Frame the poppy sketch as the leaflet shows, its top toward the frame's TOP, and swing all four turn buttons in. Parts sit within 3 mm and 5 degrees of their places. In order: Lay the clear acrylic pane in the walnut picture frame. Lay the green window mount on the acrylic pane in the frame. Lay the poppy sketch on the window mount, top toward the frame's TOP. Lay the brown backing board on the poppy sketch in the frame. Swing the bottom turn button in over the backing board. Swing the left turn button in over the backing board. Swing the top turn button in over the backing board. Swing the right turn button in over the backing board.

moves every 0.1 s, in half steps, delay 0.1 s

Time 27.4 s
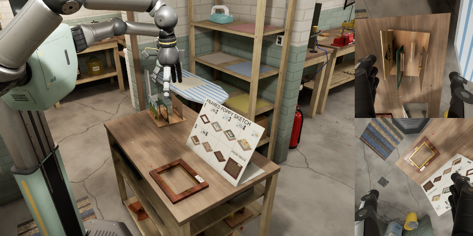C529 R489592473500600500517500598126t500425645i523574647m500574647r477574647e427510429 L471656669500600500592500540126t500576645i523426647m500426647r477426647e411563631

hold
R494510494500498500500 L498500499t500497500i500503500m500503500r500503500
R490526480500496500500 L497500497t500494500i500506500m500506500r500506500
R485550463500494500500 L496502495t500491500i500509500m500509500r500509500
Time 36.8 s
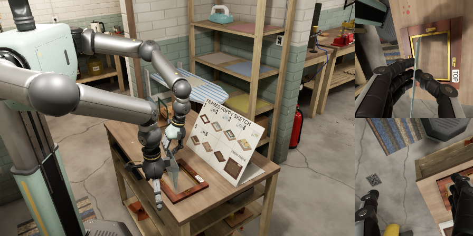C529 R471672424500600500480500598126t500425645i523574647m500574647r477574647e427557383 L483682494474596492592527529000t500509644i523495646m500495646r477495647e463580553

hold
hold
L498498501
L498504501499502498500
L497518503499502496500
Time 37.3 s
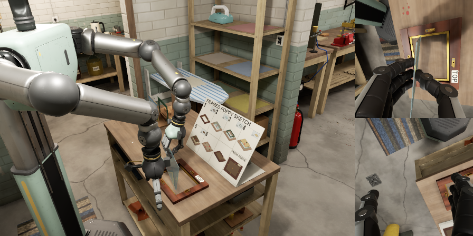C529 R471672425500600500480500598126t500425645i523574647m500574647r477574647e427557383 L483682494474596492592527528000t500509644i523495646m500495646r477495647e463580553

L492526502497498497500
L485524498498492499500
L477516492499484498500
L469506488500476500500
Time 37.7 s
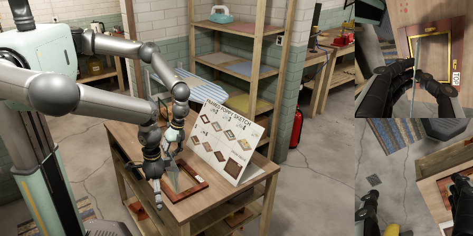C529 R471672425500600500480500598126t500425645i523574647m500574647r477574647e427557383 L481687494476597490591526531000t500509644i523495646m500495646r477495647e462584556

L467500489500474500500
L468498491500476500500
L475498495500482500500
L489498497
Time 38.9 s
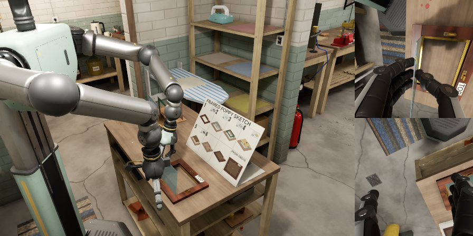C529 R471672425500600500480500598126t500425645i523574647m500574647r477574647e427557383 L475688491475596484583529548000t500511645i523493647m500494647r477494647e460587560

L512510511491500513500i500499499m500499499
L516508512495500510500t500504500i500495500m500495500r500495500
L523508514500500500500t500509500i500491500m500491500r500490500
L527514515504500493500t500512500i500488500m500488500r500487500
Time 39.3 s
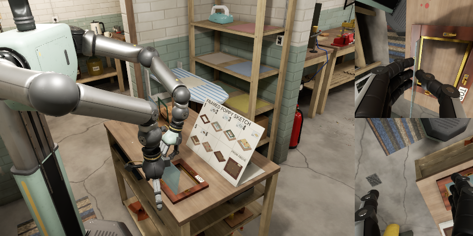C529 R471672425500600500480500598126t500425645i523574647m500574647r477574647e427557383 L479690494467592480580538547004t500513645i523491646m500491646r477492647e460588558

L531522518505502490500t500513500i500487500m500487500r500487500
L528532517505502490500t500513500i500487500m500487500r500487500
L525540513507500489500t500512500i500487500m500487500r500488500
L518542511505500490500t500512500i500488500m500487500r500488500
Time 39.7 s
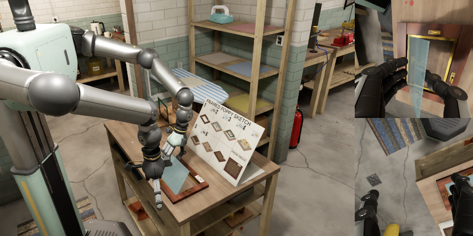C529 R471672425500600500480500598126t500425645i523574647m500574647r477574647e427557383 L486696497474595484582531548032t500527645i523477646m500477646r477477647e460590554

L512546507504500493500t500513500i500488500m500488500r500488500
L508542506t500511500i500490500m500490500r500489500
L502538501t500509500
L503528503t500506500r500496500
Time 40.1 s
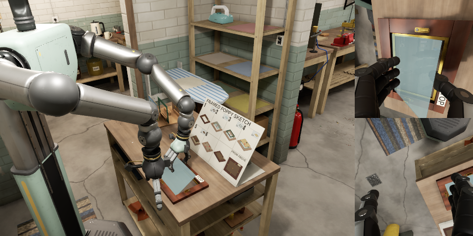C529 R471672425500600500480500598126t500425645i523574647m500574647r477574647e427557383 L489705498477596486583527548056t500538645i523465646m500465646r477465647e458594549

L508514506t500504500
L514504510
L517500514t500499500
L516498512
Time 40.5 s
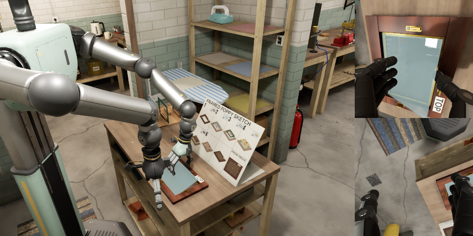C529 R471672424500600500480500598126t500425645i523574647m500574647r477574647e427557383 L492710500477596486583526548065t500544645i523462646m500462646r477461647e457597544

L514496510
L509496510t500498500
Lt500497500
L497498503
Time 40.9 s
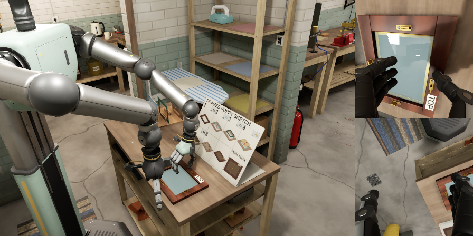C529 R471672424500600500480500598126t500425645i523574647m500574647r477574647e427557383 L495710501477596486583526548064t500543645i523462646m500462646r477461647e456597541

hold
Lt500499500
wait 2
L494496502
L492496502
hold
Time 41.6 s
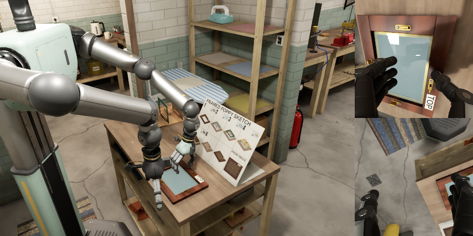C529 R471672424500600500480500598126t500425645i523574647m500574647r477574647e427557383 L495710501477596486583526548062t500541645i523462646m500462646r477461647e457597542

hold
hold
L496484501t500497500i500503500m500503500r500503500
L495470504t500493500i500507500m500507500r500507500
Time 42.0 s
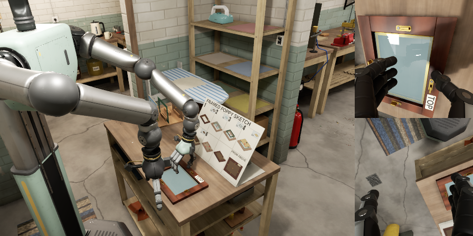C529 R471672425500600500480500598126t500425645i523574647m500574647r477574647e427557383 L495709502477596487583526548062t500541645i523462646m500462646r477461647e457596543

L495456516t500490500i500510500m500510500r500510500
L489448533t500488500i500512500m500512500r500512500
L485444561502502499500t500498500i500501500m500501500r500501500
L479448588501502498500t500492498i500504499m500504499r500504499e505456605
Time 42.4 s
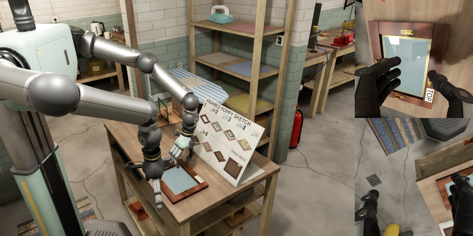C529 R471672424500600500480500598126t500425645i523574647m500574647r477574647e427557383 L494700506478597487584526548042t500532645i523472646m500472646r477472647e460589558

L475448604501502498500t500498500i500501500m500501500r500502500
L474448606501502498500t500495500i500504500m500504500r500505500
L475450604501502498500i500504501m500504501
L476452606503502497500t500493499i500503500m500503500r500503500
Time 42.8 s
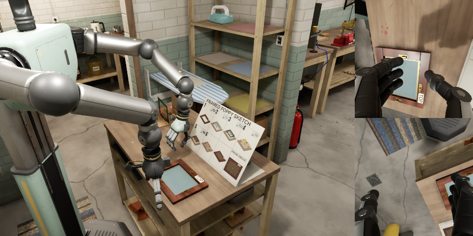C529 R471672425500600500480500598126t500425645i523574647m500574647r477574647e427557383 L489689528480597488585523547037t500528645i523474646m500474646r477474647e456580584

L474458606503504495500t500499500i500501500m500501500r500501500
L474464608503504495500t500497500i500502500m500502500r500502500
L474470613503504497500t500501500i500501500m500501500r500501500
L474474613505504494500r500501500
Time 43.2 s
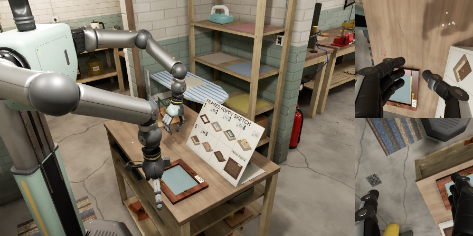C529 R471672425500600500480500598126t500425645i523574647m500574647r477574647e427557383 L484680552484598491587518546031t500525645i523476646m500476646r477476647e446573603

L474480613t500501500r500499500
L476482612503502495500e443480561
L475488610503504495500e445478552
L473492611505504494500
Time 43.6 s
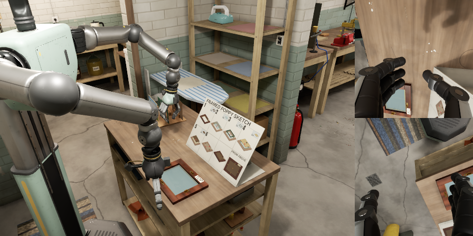C529 R471672425500600500480500598126t500425645i523574647m500574647r477574647e427557383 L479677577488599493589514544031t500525645i523476646m500476647r477476647e432568618

L474496613505502494500
L472498615503502495500
L474498613503504495500
L474498614505504494500
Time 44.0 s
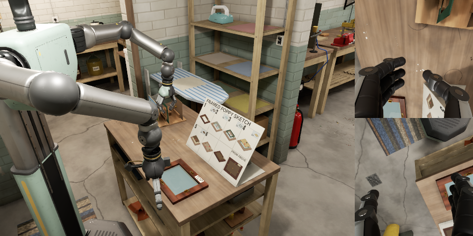C529 R471672425499600500480500598126t500425645i523574647m500574647r477574647e427557383 L474676602491600495590510542031t500525645i523476646m500476647r477476647e418567628

L476496612504502493500
L474496614502502493500
L476498612503504495500
L475498610505504494500
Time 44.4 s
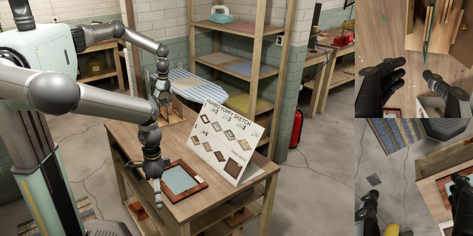C529 R471672425500600500480500598126t500425645i523574647m500574647r477574647e427557383 L469676627496600497591505540031t500525645i523476646m500476647r477476647e407566633

L475498602505502494500
L477496591503502495500
L484496563501502496500
L489498541
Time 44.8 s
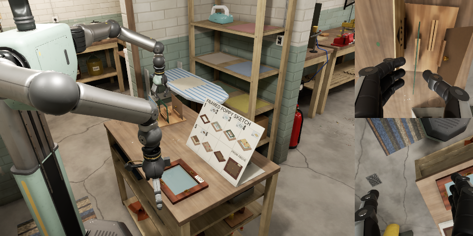C529 R471672425500600500480500598126t500425645i523574647m500574647r477574647e427557383 L464676649499600499592501538031t500525645i523476646m500476647r477476647e402566635

L495498516
L497496503502500499500
hold
hold
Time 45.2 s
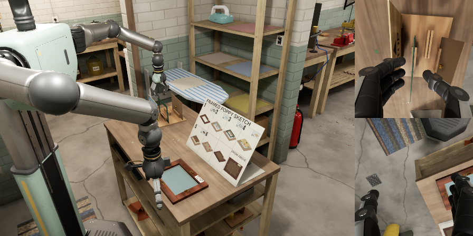C529 R471672425499600500480500598126t500425645i523574647m500574647r477574647e427557383 L464676652500600500592500538031t500525645i523476646m500476647r477476647e401566635

hold
hold
L499498496
L500498494
L500498494
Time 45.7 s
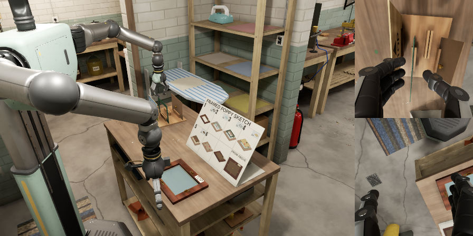C529 R471672425500600500480500598126t500425645i523574647m500574647r477574647e427557383 L464676652500600500592500538031t500525645i523476646m500476647r477476647e402566635

hold
hold
L495508497i500501500m500501500r500501500
L493522498t500496500i500504500m500504500r500504500
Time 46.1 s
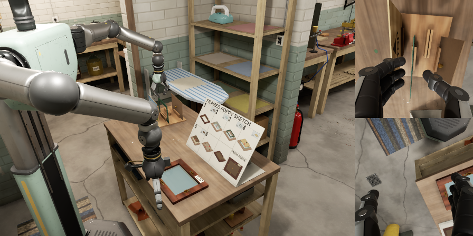C529 R471672425500600500480500598126t500425645i523574647m500574647r477574647e427557383 L464677652500600500592500538031t500525645i523476646m500477647r477476647e402566635

L491536499i500505500m500505500r500505500
L491546499i500505500m500505500r500505500
L496540499t500496500i500505500m500505500r500505500
L498528499t500496500i500505500m500505500r500505500
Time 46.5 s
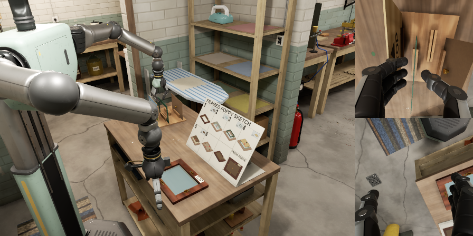C529 R471672425500600500480500598126t500425645i523574647m500574647r477574647e427557383 L463686652500600500592500538022t500522645i523482646m500482647r477481647e405569633

Lt500496500i500505500m500505500r500505500
L497502497t500496500i500505500m500505500r500505500
Lt500496500i500505500m500505500r500505500
Lt500496500i500505500m500505500r500505500
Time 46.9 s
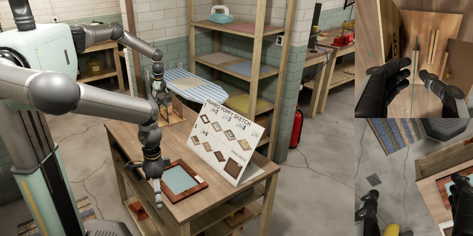C529 R471672425500600500480500598126t500425645i523574647m500574647r477574647e427557383 L463688651500600500592500538012t500517644i523487647m500487647r477487647e406569633

Lt500496500i500505500m500505500r500505500
Lt500496500i500505500m500505500r500505500
Lt500496500i500505500m500505500r500505500
L498496499t500496500i500505500m500505500r500505500
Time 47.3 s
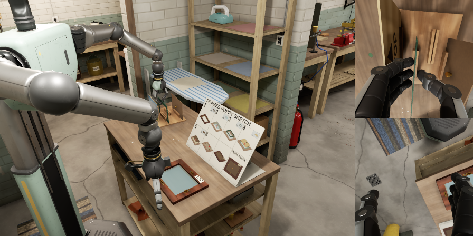C529 R471672425500600500480500598126t500425645i523574647m500574647r477574647e427557383 L463688652500600500592500538003t500513645i523493647m500493647r477492647e406569633

Lt500496501r500504500
Lt500501500i500501500m500501500r500501500
Lt500494497i500503498m500503498r500503498
L498496499t500487493i500507496m500507496r500506496
L498484499t500482490i500509495m500509495r500509495
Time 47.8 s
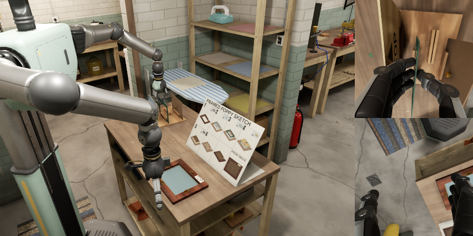C529 R471672425500600500480500598126t500425645i523574647m500574647r477574647e427557383 L463688652500600500592500538000t500512645i523495647m500495647r477495646e406569633

L498466499t500483491r500508496
L499446496
L501436489t500484492i500509496m500509496
L510450465
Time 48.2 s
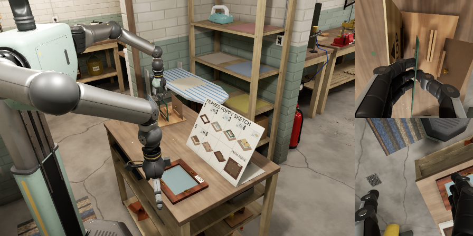C529 R471672425499600500480500598126t500425645i523574647m500574647r477574647e427557383 L463680651500600500592500538000t500510644i523496646m500496646r477496645e401567635

L523474439
L536486412
L543490393
L542492383501500502500e553498482
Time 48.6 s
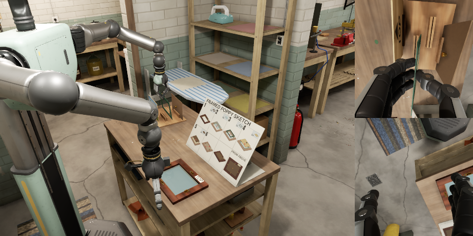C529 R471672425500600500480500598126t500425645i523574647m500574647r477574647e427557383 L469674637500600500592500538000t500510643i523496646m500496646r477496646e405566633

L537494380e560498478
L530494380499500502500e561498473
L520498379497502505500e568502469
L514502374497502505500
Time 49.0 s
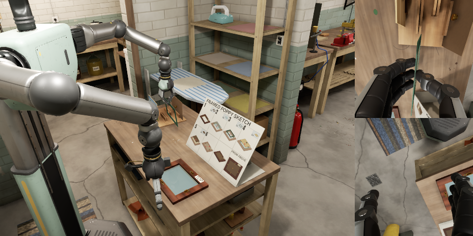C529 R471672425500600500480500598126t500425645i523574647m500574647r477574647e427557383 L477674611498600500592502538000t500510643i523496646m500496646r477496646e418566628

L510504376495502506500
L506506375496504507500
L503506374496504507500
L501506374496504507500
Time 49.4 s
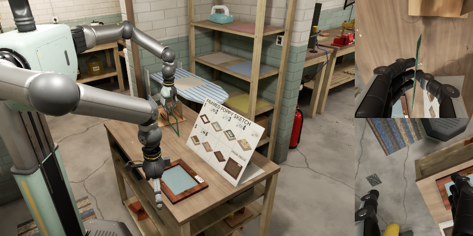C529 R471672425500600500480500598126t500425645i523574647m500574647r477574647e427557383 L480675584493600498593507536000t500510643i523496646m500496646r477496646e432568619

L502504376496502507500e568510435
L501506374496502507500e570510427
L504506375496504507500
L504506375496504507500
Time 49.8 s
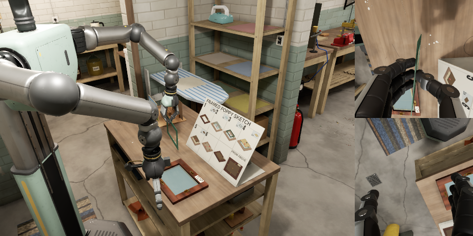C529 R471672425500600500480500598126t500425645i523574647m500574647r477574647e427557383 L481677556488599495593513534000t500510643i523496646m500496646r477496646e446571604

L502506376498502507500
L501506374498502507500
L501506374496504507500
L504506377496504507500e540516392
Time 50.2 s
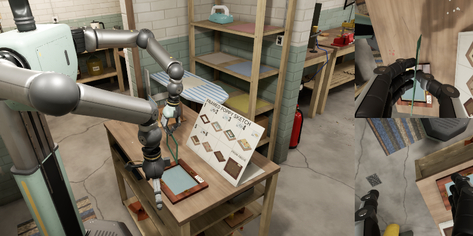C529 R471672425500600500480500598126t500425645i523574647m500574647r477574647e427557383 L481679529481598494593520531000t500510643i523496646m500496646r477496646e457575584

L504506377496502507500e534514385
L502506384497502505500
L500506398497502505500
L501504429
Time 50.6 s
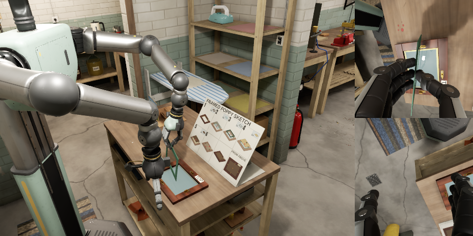C529 R471672425500600500480500598126t500425645i523574647m500574647r477574647e427557383 L483680506476597492592525529000t500510643i523496646m500496646r477496646e462578566

L499500456499502502500
L499500482
hold
hold
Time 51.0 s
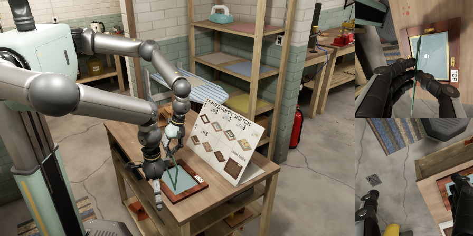C529 R471672424500600500480500598126t500425645i523574647m500574647r477574647e427557383 L483681494474596492592527528000t500510643i523496646m500496646r477496646e463579554

hold
hold
hold
L497498503
L497498505
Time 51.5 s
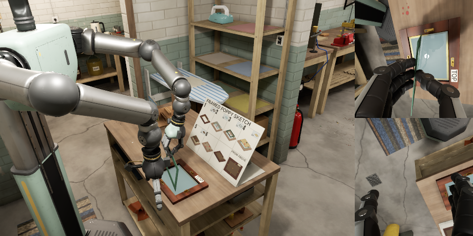C529 R471672424500600500480500598126t500425645i523574647m500574647r477574647e427557383 L483681495474596492592527528000t500510643i523496646m500496646r477496646e463579555

hold
hold
hold
L493510498495498497500
L490520495492494494500r500507498
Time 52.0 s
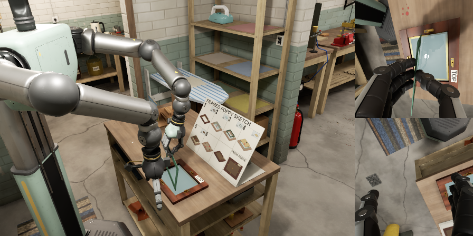C529 R471672425500600500480500598126t500425645i523574647m500574647r477574647e427557383 L483681495474596491592527528000t500510643i523496646m500496646r477496646e462580556

L484524496493490496500
L481518493497486497500
L474510489499480498500
L465502488500474500500t500485493r500509496
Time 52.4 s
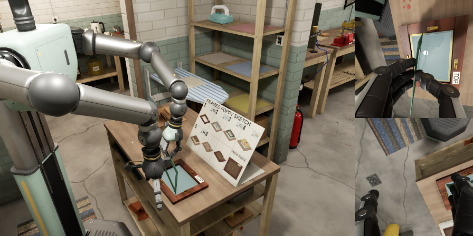C529 R471672425500600500480500598126t500425645i523574647m500574647r477574647e427557383 L480686493478597486590526535000t500510643i523496646m500496646r477495647e461584561

L465502490498474501500
L472502492498480501500i500506497m500510495r500512494
L484500496500488500500
hold
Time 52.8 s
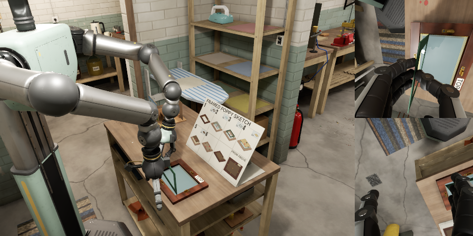C529 R471672425500600500480500598126t500425645i523574647m500574647r477574647e427557383 L474686491481596482583526549000t500510643i523496646m500495646r477495647e460587565

hold
Li500509496r500509496
L498498501499500502500
L503498503497500505500
